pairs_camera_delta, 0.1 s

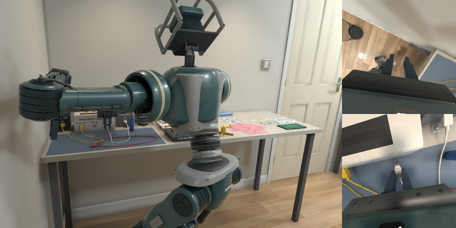R -376 72 1364, -12 88 47, 94 -5 33, 16. L -429 76 841, -19 97 15, -52 -23 82, 27. Base. Camera 460, 3 -97 -24

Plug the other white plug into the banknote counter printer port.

R: position x=+1 y=-1 z=+5 rotation rx=+0.0 ry=+0.2 rz=+0.0 grip=-16 | base forward=+0 left=+0 turn_left=+0.0
